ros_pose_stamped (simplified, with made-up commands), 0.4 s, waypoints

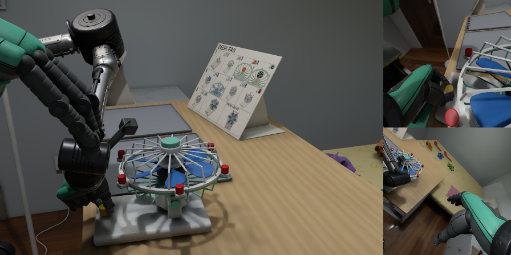R 420 -239 322, 0 0 -100, 91 42 0, 96, tips 15 -12 123, 21 106 124, 4 106 125, -13 107 122, -28 104 102. L 382 107 45, 25 31 -92, 77 -63 0, 10, tips 16 -29 124, 15 -63 125, 7 -45 63, -10 -43 56, -22 -41 51. Base. Camera 574 -510 442, -2 94 -34, 100 2 -1
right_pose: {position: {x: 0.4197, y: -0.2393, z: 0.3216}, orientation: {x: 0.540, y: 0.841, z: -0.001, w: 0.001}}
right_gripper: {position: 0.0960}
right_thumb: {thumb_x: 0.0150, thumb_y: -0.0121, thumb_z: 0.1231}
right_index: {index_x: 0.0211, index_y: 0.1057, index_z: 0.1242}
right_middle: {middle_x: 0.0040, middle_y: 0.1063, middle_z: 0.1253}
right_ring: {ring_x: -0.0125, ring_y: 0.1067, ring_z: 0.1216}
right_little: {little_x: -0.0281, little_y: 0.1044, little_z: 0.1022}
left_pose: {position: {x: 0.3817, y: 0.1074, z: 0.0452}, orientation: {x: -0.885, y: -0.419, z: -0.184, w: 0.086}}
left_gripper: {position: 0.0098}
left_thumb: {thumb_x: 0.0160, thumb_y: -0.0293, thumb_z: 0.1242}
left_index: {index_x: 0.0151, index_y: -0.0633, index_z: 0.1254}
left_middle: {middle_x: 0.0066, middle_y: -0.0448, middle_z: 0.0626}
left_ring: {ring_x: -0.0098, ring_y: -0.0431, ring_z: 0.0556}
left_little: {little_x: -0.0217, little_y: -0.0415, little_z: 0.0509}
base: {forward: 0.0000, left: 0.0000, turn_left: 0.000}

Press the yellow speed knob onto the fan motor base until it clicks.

right_pose: {position: {x: 0.4196, y: -0.2393, z: 0.3217}, orientation: {x: 0.541, y: 0.841, z: -0.001, w: 0.001}}
right_thumb: {thumb_x: 0.0149, thumb_y: -0.0120, thumb_z: 0.1231}
right_index: {index_x: 0.0211, index_y: 0.1056, index_z: 0.1243}
right_ring: {ring_x: -0.0126, ring_y: 0.1067, ring_z: 0.1216}
left_pose: {position: {x: 0.3812, y: 0.1081, z: 0.0401}, orientation: {x: -0.885, y: -0.419, z: -0.184, w: 0.085}}
left_gripper: {position: 0.0000}
left_thumb: {thumb_x: 0.0157, thumb_y: -0.0397, thumb_z: 0.1218}
left_index: {index_x: 0.0167, index_y: -0.0527, index_z: 0.1224}
left_middle: {middle_x: 0.0065, middle_y: -0.0449, middle_z: 0.0626}
left_ring: {ring_x: -0.0100, ring_y: -0.0425, ring_z: 0.0560}
left_little: {little_x: -0.0209, little_y: -0.0406, little_z: 0.0516}
